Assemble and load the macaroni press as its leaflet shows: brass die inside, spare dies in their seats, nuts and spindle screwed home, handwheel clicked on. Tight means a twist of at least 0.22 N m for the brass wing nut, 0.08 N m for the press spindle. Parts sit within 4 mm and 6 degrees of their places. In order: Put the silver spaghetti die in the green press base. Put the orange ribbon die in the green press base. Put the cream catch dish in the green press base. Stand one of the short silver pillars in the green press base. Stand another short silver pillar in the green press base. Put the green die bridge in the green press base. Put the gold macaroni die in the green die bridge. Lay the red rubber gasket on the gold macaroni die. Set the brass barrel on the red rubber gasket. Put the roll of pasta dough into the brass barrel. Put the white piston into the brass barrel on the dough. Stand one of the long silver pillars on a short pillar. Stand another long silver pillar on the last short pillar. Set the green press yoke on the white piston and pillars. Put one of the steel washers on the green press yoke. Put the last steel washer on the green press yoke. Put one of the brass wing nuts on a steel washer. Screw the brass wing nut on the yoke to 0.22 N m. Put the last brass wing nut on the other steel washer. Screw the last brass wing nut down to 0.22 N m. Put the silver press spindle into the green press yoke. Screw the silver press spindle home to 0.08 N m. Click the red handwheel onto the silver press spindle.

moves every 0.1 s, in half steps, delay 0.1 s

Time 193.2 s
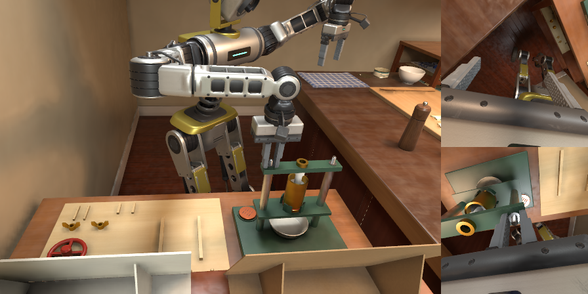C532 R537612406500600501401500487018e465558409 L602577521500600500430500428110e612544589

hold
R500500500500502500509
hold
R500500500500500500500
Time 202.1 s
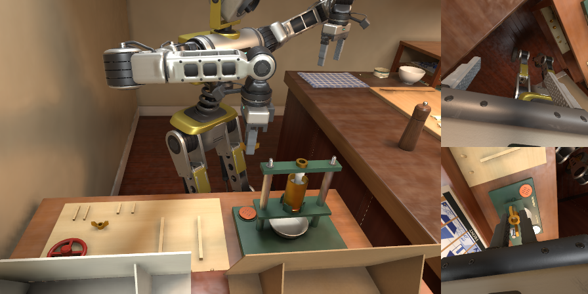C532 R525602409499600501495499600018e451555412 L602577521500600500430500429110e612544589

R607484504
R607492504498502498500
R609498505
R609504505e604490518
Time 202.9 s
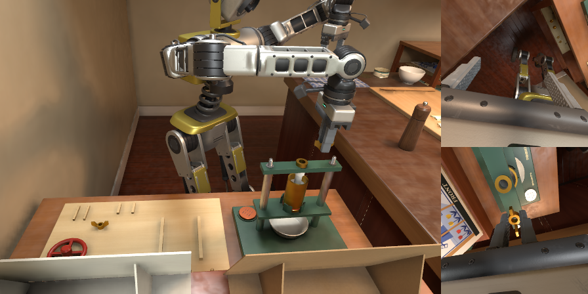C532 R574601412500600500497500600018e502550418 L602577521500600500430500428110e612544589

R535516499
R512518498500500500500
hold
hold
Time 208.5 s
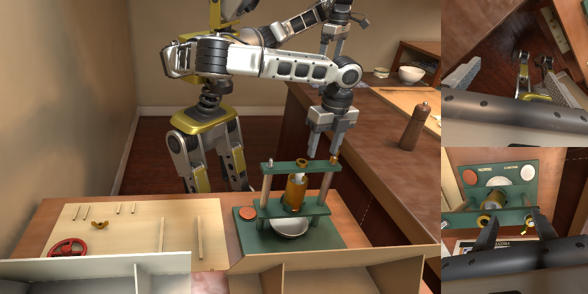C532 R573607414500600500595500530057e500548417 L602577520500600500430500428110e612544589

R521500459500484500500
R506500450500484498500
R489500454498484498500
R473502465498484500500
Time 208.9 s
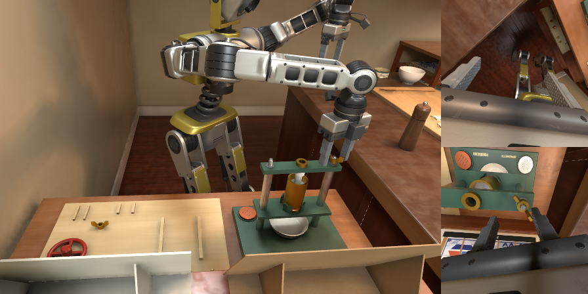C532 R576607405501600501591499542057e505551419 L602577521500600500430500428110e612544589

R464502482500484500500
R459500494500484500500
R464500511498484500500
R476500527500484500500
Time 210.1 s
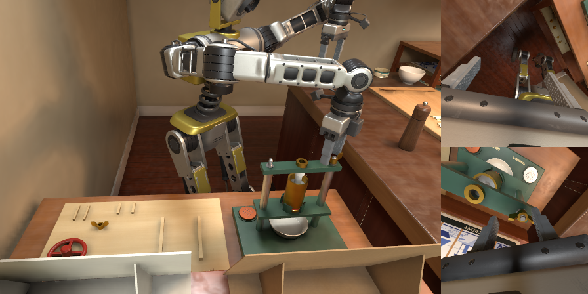C532 R577607410500600500568500573057e504552418 L602577521500600500430500428110e612544589

R509502453500484498500
R493500456498484498500
R475500466498484500500
R463500476498486500500
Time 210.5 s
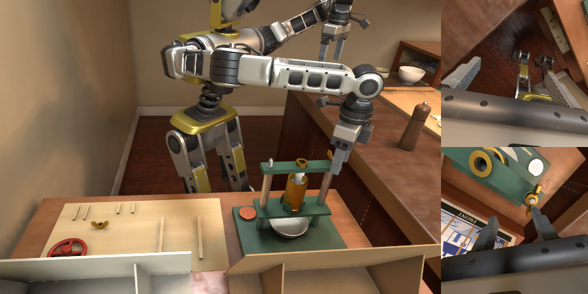C532 R578607401501600500558499581057e508554420 L602577521500600500430500428110e612544589

R460502496500484500500
R465502515500484500500
R477500529500484500500
R492498537500482500500
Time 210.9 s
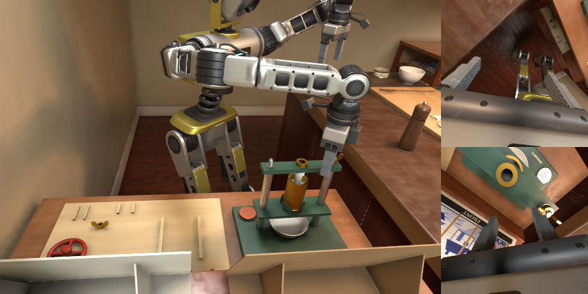C532 R570608401501600500549500587057e500553416 L602577520500600500430500429110e612544589

R510500538500482500500e507490505
R525500534502484500500
R538500526502484500500
R547500511500482500500
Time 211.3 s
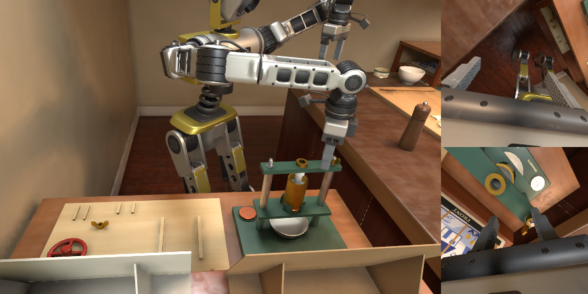C532 R573608408501600500537500593056e500552416 L602577520500600500430500429110e612544589

R546500493500482500500
R540500476500484500500
R526502462500484500500
R511502457500484498500
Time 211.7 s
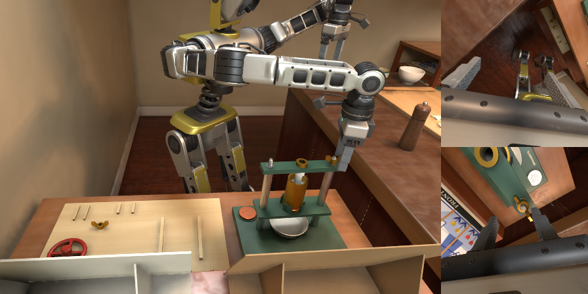C532 R582608406500600500524500597057e510554421 L602577521500600500430500428110e612544589

R492502460498484498500
R477502464498484500500
R467502479500484500500
R462500496500484500500
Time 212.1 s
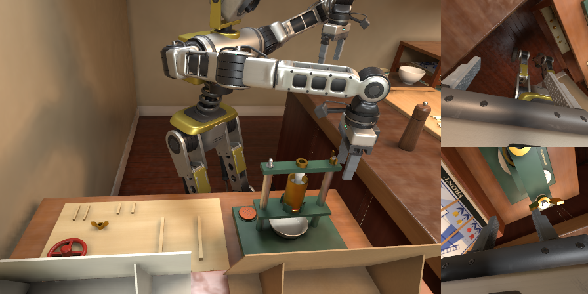C532 R579608398501600500512500599057e512556422 L602577521500600500430500428110e612544589

R465500515500484500500
R475500531500484500500
R494500540500482500500
R508500542500482502500
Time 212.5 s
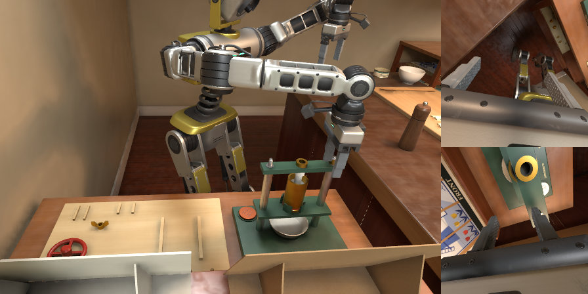C532 R573608402501600500500500600056e503554417 L602577520500600500430500429110e612544589

R524500538502482502500
R534500532502484500500
R526500518
hold
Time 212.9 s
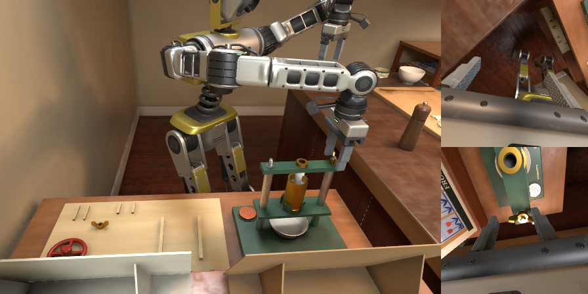C532 R578608409500600500487500599057e506554419 L602577521500600500430500428110e612544589

R504500501500500498500
hold
R502500500500498500500
R502504502500488500500
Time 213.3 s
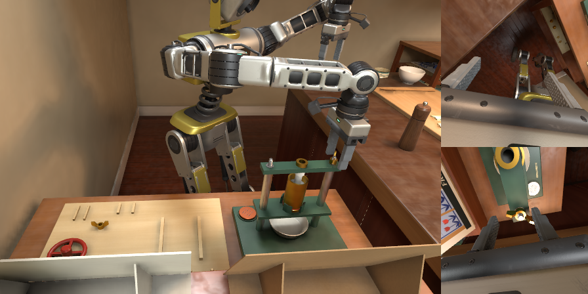C532 R579608409501600500486500599057e507554419 L602577521500600500430500428110e612544589

R499508506500476500500
R499508508500470500500
R499508508500470500500
R499510508500470500500
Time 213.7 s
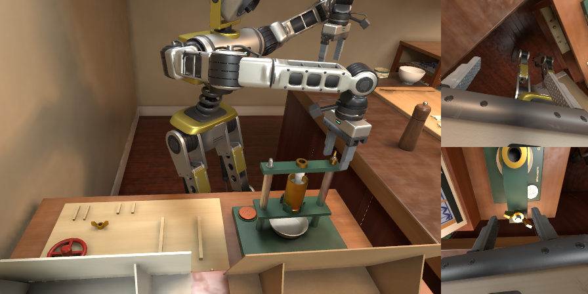C532 R579609410501600500469500595057e507555419 L602577521500600500430500428110e612544589

R499510506500472500500
R500506502500484500500
hold
hold
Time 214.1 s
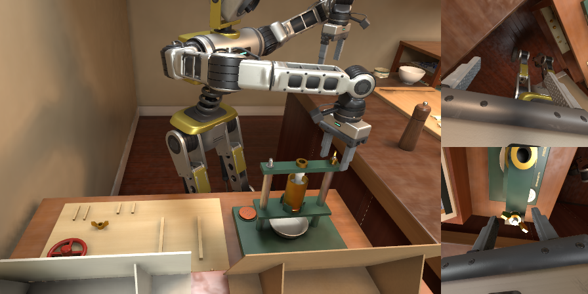C532 R579611411501600500454500589057e507556419 L602577521500600500430500428110e612544589

R500500500500500500460
R500500500500500500460
R500500500500500500463
hold
R500500500500506500500
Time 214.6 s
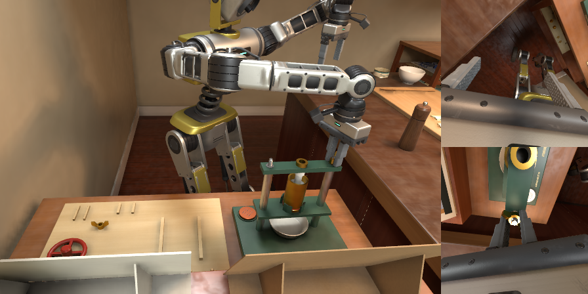C532 R579611411500600500454500589018e507556419 L602577521500600500430500428110e612544589

R500500500500540500500
R500500500500576500493
R500500500500592500500e502490502
R500500498500594500500
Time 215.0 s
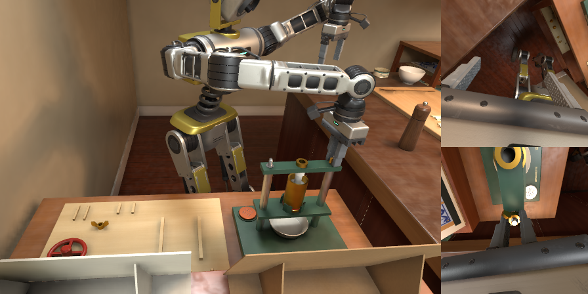C532 R579611412501600500482500598018e507556419 L602577521500600500430500428110e612544589

R500500498500594500500
R500500498500588500500
R500500498500556500500
R500500498500522500500
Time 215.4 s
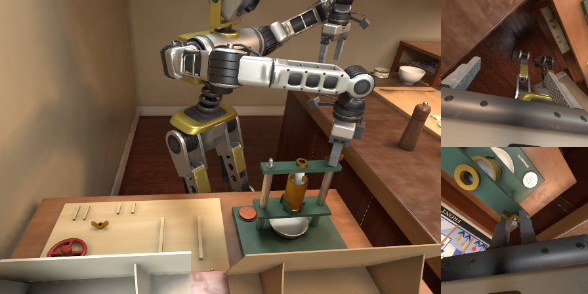C532 R579611412501600500549500587018e507554419 L602577521500600500430500428110e612544589

hold
hold
R500500498500502500510
R500500498500502500509
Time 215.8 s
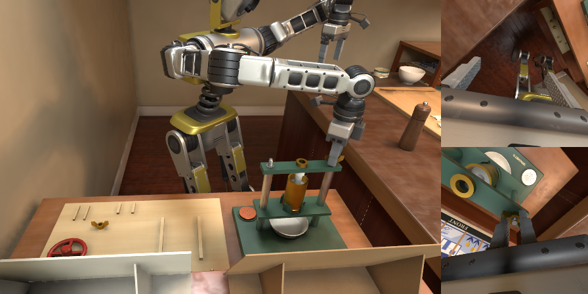C532 R579611412501600500556500583018e507554419 L602577521500600500430500428110e612544589

R500500500
hold
hold
hold
R500480500
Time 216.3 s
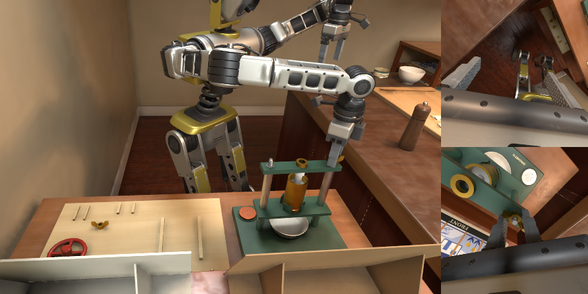C532 R579611411501600500557500582027e507554419 L602577521500600500430500428110e612544589

R496458499
R476450500500496500500
R450454498500492500500
R421466498500488500500e421472474
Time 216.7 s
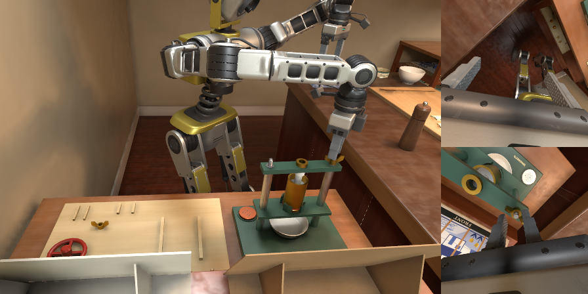C532 R577604411501600500556500583027e504551419 L602577521500600500430500428110e612544589

R403478499500484500500
R395486500502482500500
R391494499502480502500
R391502499500482502500
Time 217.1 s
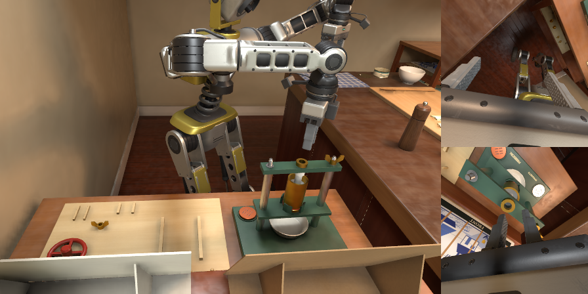C532 R557598411501600500546500589027e484547413 L602577521500600500430500429110e612544589

R393512499500486502500
R395524498502488502500
R398536494502486502500
R402544495500486500500
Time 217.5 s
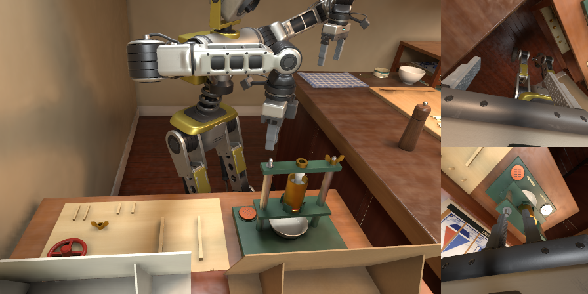C532 R534601411501600500536500593027e461551411 L602577521500600500430500428110e612544589

R403548497500486500500
R405550497502486502500
R406552495502486502500
R406554495500488502500
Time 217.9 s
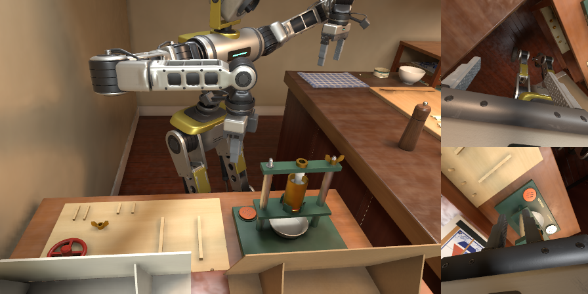C532 R512611410501600500525500597027e440561415 L602577521500600500430500428110e612544589

R406554495500488500500
R408552496500488500500
R408552496500490502500
R408554496500492502500e436546571
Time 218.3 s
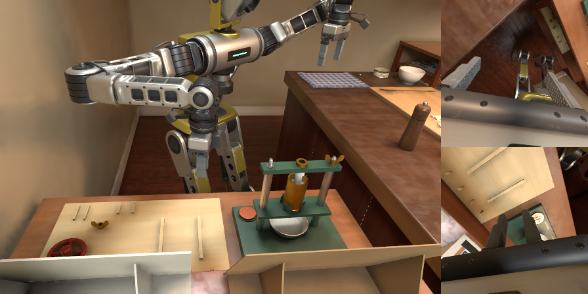C532 R491623409501600500516500599027e421571426 L602577521500600500430500428110e612544589

R407556498500492500500e439540578
R409554498500492500500e447532579
R407554498500492502500e455524578
R410554496500492502500e462522577
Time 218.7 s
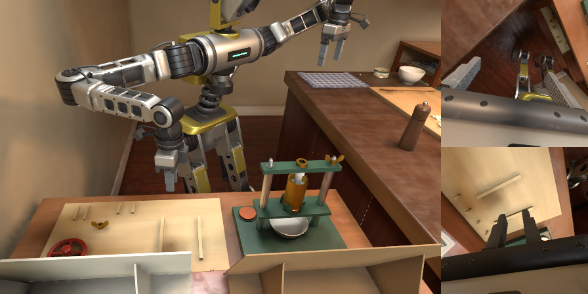C532 R471635409501600500509500600027e407579443 L602577521500600500430500428110e612544589

R407554498500490500500e470516574
R407554500500488500500e475508569
R407554500500488502500e480506562
R407552498500490502500e486504552
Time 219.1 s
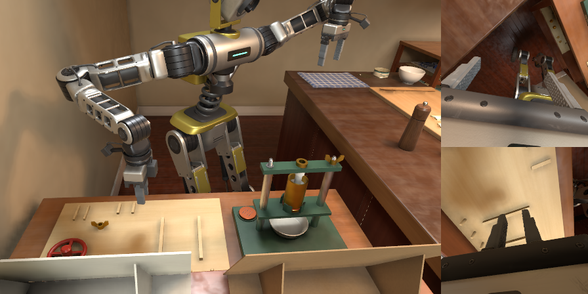C532 R451647409501600500502500600027e400583460 L602577521500600500430500428110e612544589

R409552498500490500500e489502547
R411552498498490500500e492500539
R415550499498492500500e496502528
R433538500500494500500e500508516
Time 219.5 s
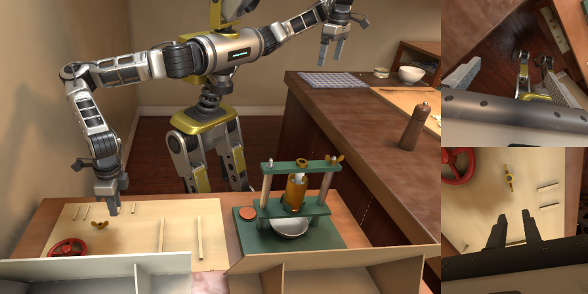C532 R431659408501600500494500600027e398584470 L602577521500600500430500428110e612544589

R453526501500494502500
R478514499
R492504501
hold
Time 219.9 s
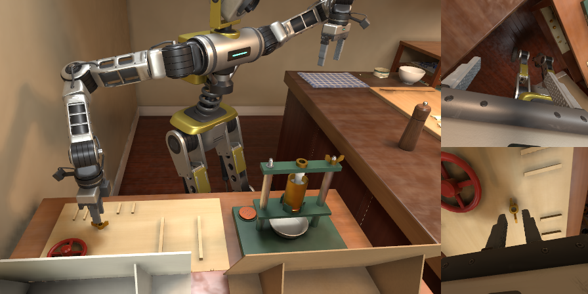C532 R420665409500600500490500599027e398585472 L602577521500600500430500428110e612544589

hold
R502516498
R502532498
R502538498
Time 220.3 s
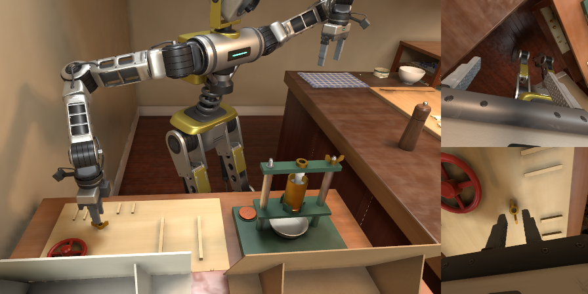C532 R420667408500600500490500599027e398585471 L602577521500600500430500428110e612544589

R502536500e506518489
R500524500
R500512500
R500506500
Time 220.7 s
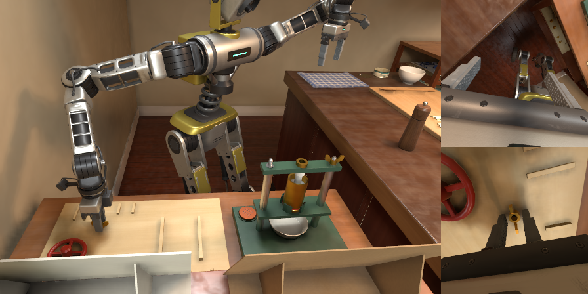C532 R420674408500600500490500599027e399587470 L602577521500600500430500428110e612544589

hold
R500500500
R500498500500500500484
hold
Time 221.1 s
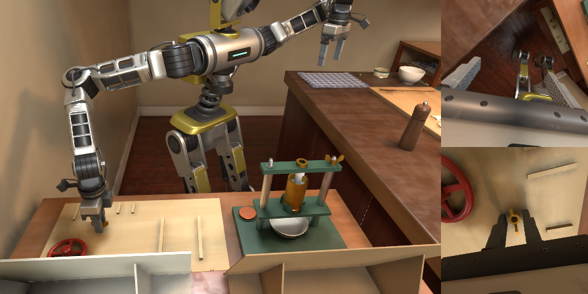C532 R420674408500600500490500599027e399588470 L602577521500600500430500428110e612544589

R500500500
hold
hold
R500500500500500500492
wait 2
R500480500
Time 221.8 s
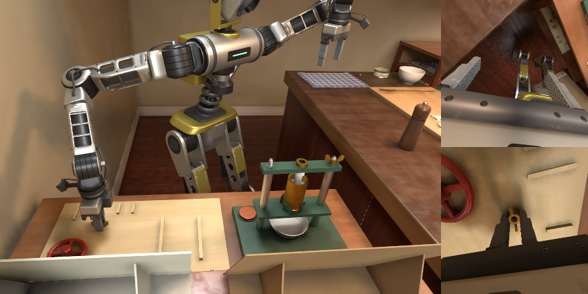C532 R420674408500600500490500599018e399588470 L602577521500600500430500429110e612544589

R506458499
R533448499e498488500
R561446499e499492492
R581444498e501490480
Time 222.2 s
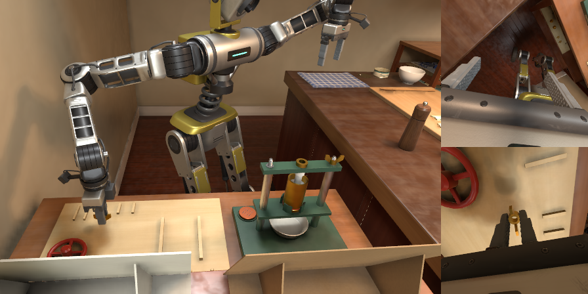C532 R425665408500600500490500600018e398585471 L602577521500600500430500428110e612544589

R589442498e505492466
R591442498e509492457
R591442498500498500500e512494451
R591442498e517496444
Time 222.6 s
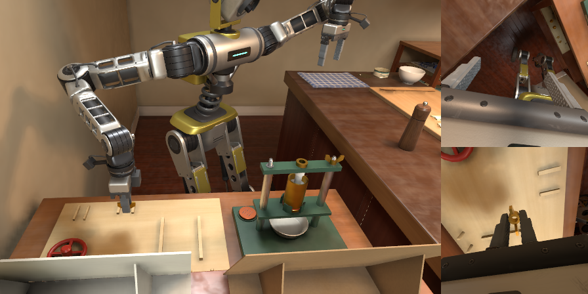C532 R444652408499600499490500599018e399583464 L602577521500600500430500429110e612544589

R591442500e522492437
R591442500e529488430
R593442500e536486425
R591442498
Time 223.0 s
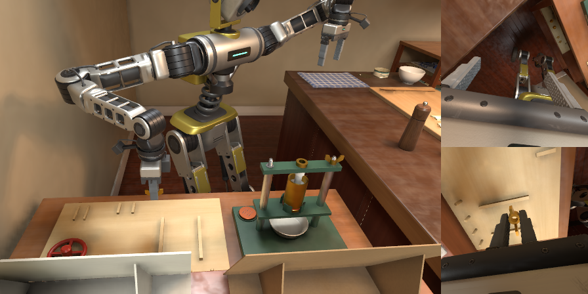C532 R464639407499600499489501599018e404582450 L602577521500600500430500429110e612544589

R591442500502498498500
R591440502
R589438500
R589438500
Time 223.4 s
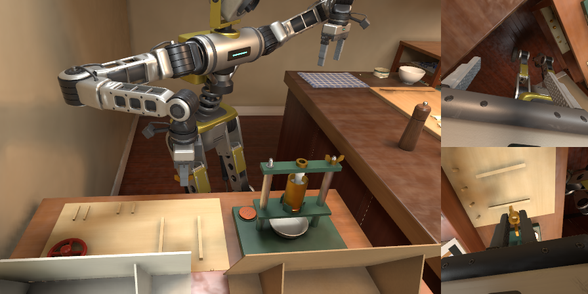C532 R484626407500600500488500599018e415575433 L602577521500600500430500428110e612544589

R589438502
R589438502
R587438499
R589440498
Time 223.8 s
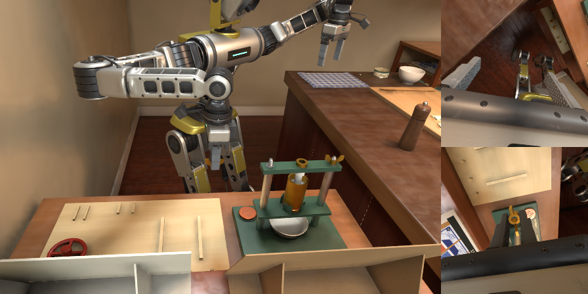C532 R504612407500600500488500599018e431565419 L602577521500600500430500428110e612544589

R593446498498498500500
R597462499e597454477
R600478497e596460485
R586492495500498498500e582474491
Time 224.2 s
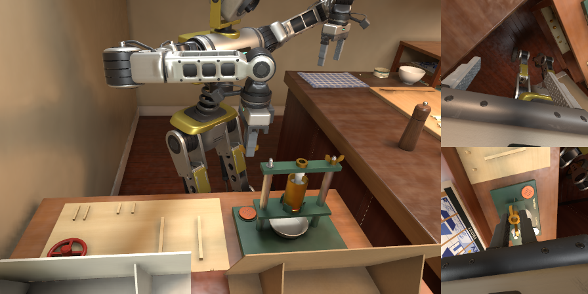C532 R525602407499600500488500599018e451554412 L602577521500600500430500428110e612544589

R565504496
R537514498
R512518498
R500512498
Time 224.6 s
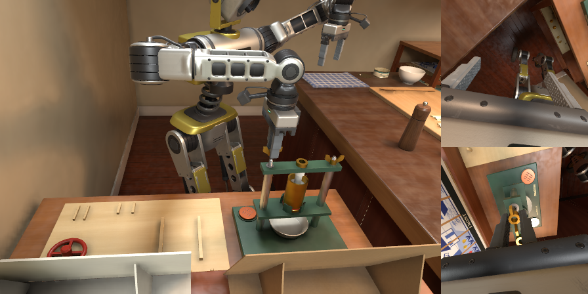C532 R537604406500600500487500599018e465551410 L602577521500600500430500429110e612544589

hold
hold
R500502500
R498506500
R498508500
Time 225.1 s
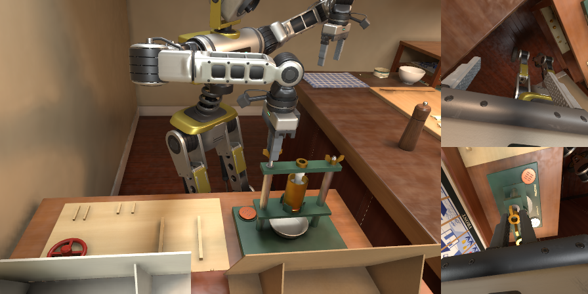C532 R537605406500600500487500599018e465552410 L602577521500600500430500428110e612544589

R498508500
R498510502
R500510502
R498508500
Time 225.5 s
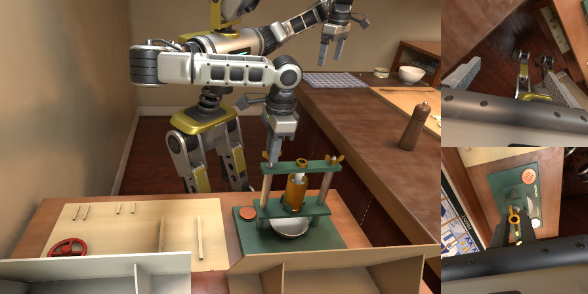C532 R537606406500600500487500599018e464552410 L602577521500600500430500428110e612544589

R498504500
hold
hold
R498506500
R500510500
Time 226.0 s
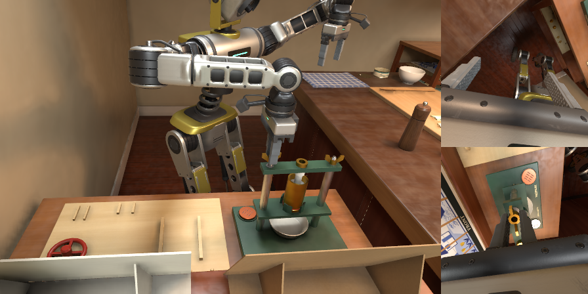C532 R537607406500600500487500599018e464553410 L602577521500600500430500428110e612544589

R498512500
R498510500
R498506500
hold
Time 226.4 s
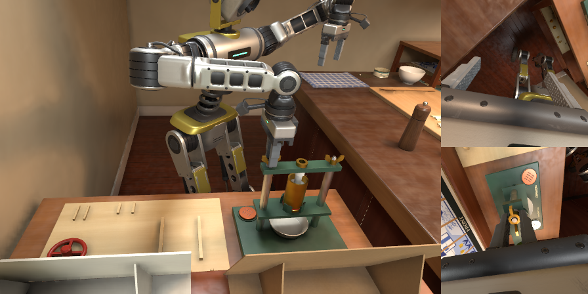C532 R537610406500600500487500599018e465553410 L602577521500600500430500428110e612544589

hold
R498504500500546500500
R498504500500592500500
R498504500500610500500e502490502
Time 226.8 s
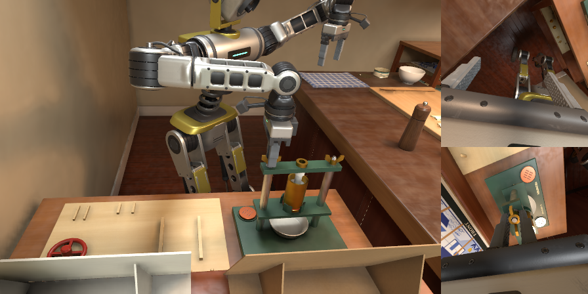C532 R537610406501600500510500600018e464553410 L602577521500600500430500429110e612544589

R498504500500612500500
R498504500502612500500
R498504500502612500500
R498504500500612502500e504490503
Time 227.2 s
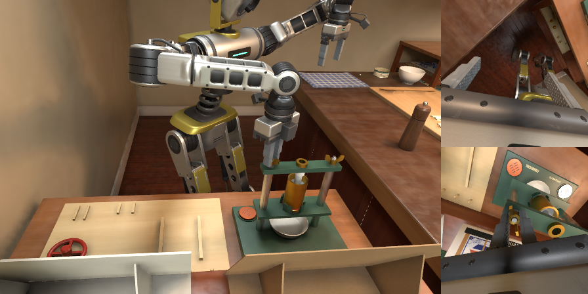C532 R537610406501600500580500560018e464552410 L602577521500600500430500428110e612544589

R498504500500604502500
R498504500502566500500
hold
hold
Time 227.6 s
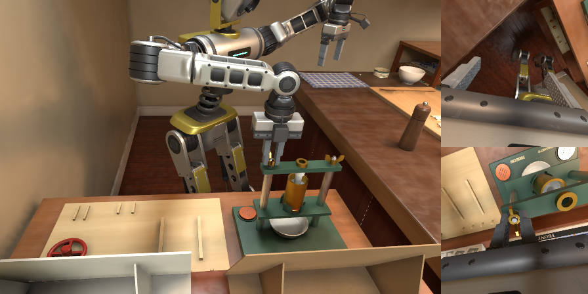C532 R537610406500600500600500504018e465550411 L602577521500600500430500428110e612544589

hold
R498504500500502500539
hold
R500502500500500500500
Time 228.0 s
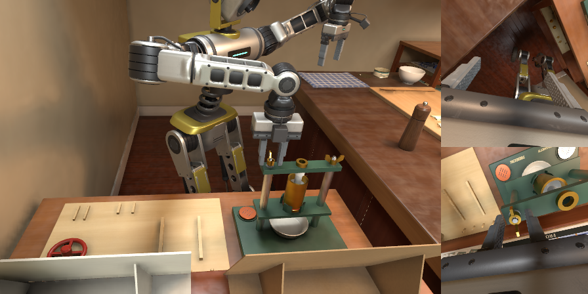C532 R536610406500600500600500503051e465551410 L602577521500600500430500428110e612544589

hold
R506492501
R516480500
R521478511500496500500
